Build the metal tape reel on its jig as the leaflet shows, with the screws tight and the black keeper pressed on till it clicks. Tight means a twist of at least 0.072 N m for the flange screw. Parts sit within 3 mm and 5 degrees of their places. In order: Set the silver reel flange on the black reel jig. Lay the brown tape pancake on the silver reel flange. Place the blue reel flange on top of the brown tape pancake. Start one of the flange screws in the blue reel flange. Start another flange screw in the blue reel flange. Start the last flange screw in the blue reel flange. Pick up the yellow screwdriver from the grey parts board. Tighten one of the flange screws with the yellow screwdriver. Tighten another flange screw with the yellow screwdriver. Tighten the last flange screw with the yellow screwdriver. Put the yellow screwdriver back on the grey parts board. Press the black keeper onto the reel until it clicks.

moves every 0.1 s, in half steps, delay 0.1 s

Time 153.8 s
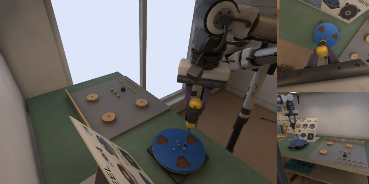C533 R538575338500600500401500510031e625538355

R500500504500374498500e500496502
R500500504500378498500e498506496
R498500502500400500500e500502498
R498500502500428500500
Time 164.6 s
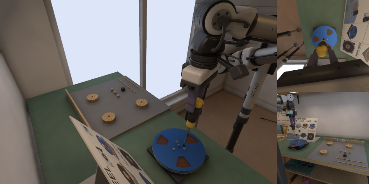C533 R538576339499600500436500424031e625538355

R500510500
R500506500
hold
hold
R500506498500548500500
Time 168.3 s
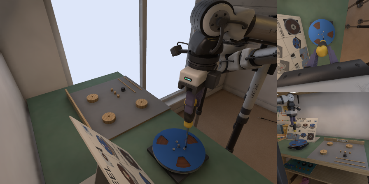C533 R537576337500600500551500586031e623539355

R504500500498376500500e502506496
R504500500500374500500e504504500
R504500500500374500500e502502500
R504500502500374500500e504496504
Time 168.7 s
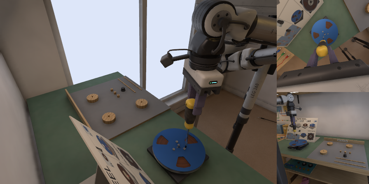C533 R538576337500600500476500597031e624539354

R502498502498374500500e504500500
R502498502498374500500e502498500
R502500504500374500500e504498502
R502500504500374500500e502498502
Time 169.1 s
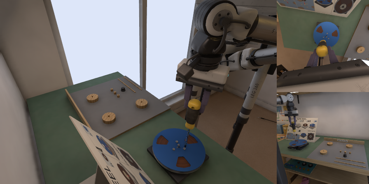C533 R539576338500600500405500532031e625539355

R502500504500374500500e502494504
R500500504500374500500e500500500
R500500504500378500500e498502498
R498500504500400498500e498504498
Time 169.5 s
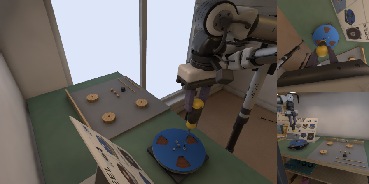C533 R539576339499600500410499456031e625538355

R498500502500428498500e496510494
R498506500500462500500
R500512500
R502510500500498500500
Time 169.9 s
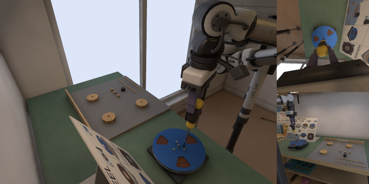C533 R538577339500600500437500422031e625540354

hold
hold
R500508498500546498500
R502506498500590498500e492542478
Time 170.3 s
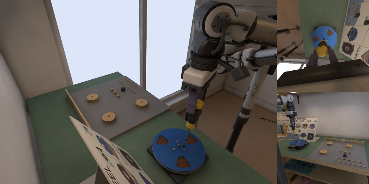C533 R538577339499600500436499423031e625540354

R502506496502614500500
R500506496502616500500e492538482
R500506496502616500500e498514494
R500506496500616500500e498508496
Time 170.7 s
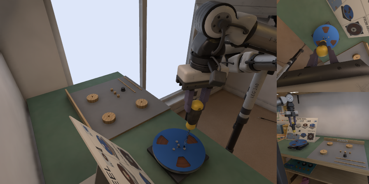C533 R539577338500600500400500490031e623548350

R500508496502616500500e500500500
R498508496500616498500e498502498
R498508498500614498500e498494502
R496508498500616498500e494508496
